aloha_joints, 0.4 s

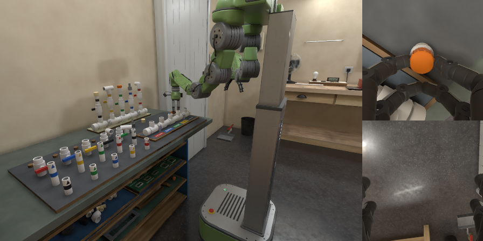R joints 62 -23 84 56 110 159 57, 260 -543 164, 0 0 -100, 99 -16 0, 126, tips 18 -74 147, 18 74 147, -18 74 147, -18 -74 147. L joints -28 17 26 64 50 -136 -156, 521 -30 58, 1 0 -100, 58 -81 1, 22, tips 19 17 145, 18 -20 146, -18 -5 141, -18 5 141. Torso joints 726. Base. Camera -232 1053 417, 52 -80 -31, -84 -54 -2
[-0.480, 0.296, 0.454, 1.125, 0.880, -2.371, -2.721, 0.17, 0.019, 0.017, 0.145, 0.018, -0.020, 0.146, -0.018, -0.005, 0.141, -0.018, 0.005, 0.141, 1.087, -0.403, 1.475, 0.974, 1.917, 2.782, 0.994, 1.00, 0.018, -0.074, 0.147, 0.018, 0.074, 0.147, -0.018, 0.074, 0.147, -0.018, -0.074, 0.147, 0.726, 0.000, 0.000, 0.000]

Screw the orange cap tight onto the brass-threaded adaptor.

[-0.477, 0.296, 0.461, 1.117, 0.896, -2.385, -2.712, 0.19, 0.019, 0.019, 0.145, 0.018, -0.021, 0.146, -0.018, -0.006, 0.141, -0.018, 0.006, 0.141, 1.087, -0.403, 1.476, 0.972, 1.916, 2.783, 0.994, 1.00, 0.018, -0.074, 0.147, 0.018, 0.074, 0.147, -0.018, 0.074, 0.147, -0.018, -0.074, 0.147, 0.726, 0.000, 0.000, 0.000]
